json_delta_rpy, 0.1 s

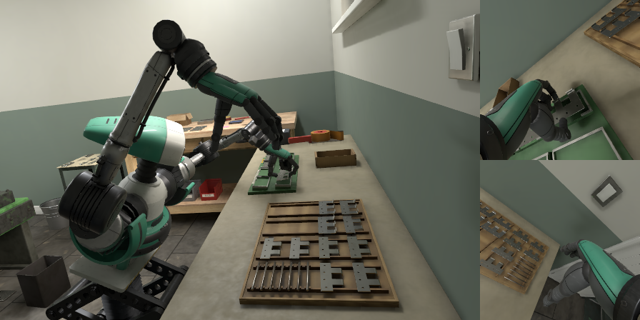R 554 -350 1174, -1 0 -100, 100 0 -1, 96, tips 15 -12 123, 21 106 124, 4 106 125, -13 107 122, -28 104 102. L 548 311 889, 2 -4 -100, -100 -2 -1, 26, tips 17 -18 107, 17 -74 107, 6 -44 65, -10 -42 57, -22 -41 52. Base. Camera 685 -961 1304, -22 94 -25, 97 20 -13

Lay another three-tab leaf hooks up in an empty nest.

{"left": {"position": {"x": 0.3, "y": -0.5, "z": -2.9}, "grip": 0.12}}
